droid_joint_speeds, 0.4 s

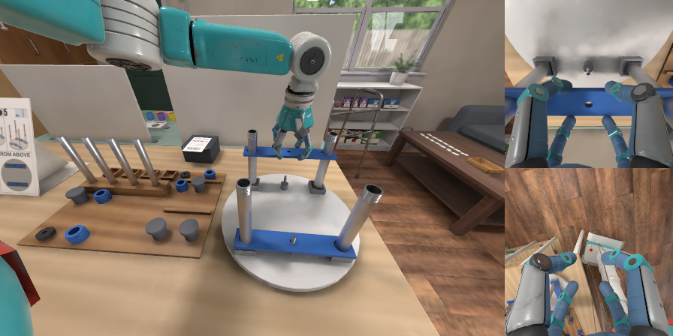R joints 57 107 -41 130 -67 91 72, 299 -401 1191, 0 0 -100, -87 49 0, 46, tips 0 -30 123, 30 0 123, 0 30 123, -30 0 123. L joints 64 33 -66 76 -116 84 -143, 541 173 945, 13 7 -99, -95 30 -10, 57, tips 0 36 123, 36 0 122, 0 -35 123, -35 0 123. Torso joints 565. Base. Head 32 36. Camera 150 46 1174, 69 43 -59, 53 -85 0

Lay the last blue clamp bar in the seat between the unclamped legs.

[0.00, 0.00, 0.00, 0.00, 0.00, 0.00, 0.00, 0.63, 0.000, 0.000, 0.000, 0.000, 0.000, 0.000, 0.000, 0.000, 0.000, 0.000, 0.000, 0.000, -0.08, -0.08, -0.07, -0.14, -0.07, -0.14, -0.04, 0.67, 0.000, 0.000, 0.000, 0.000, 0.000, 0.000, 0.000, 0.000, 0.000, 0.000, 0.000, 0.000, 0.000, 0.000, 0.000, 0.000, 0.00, 0.00]
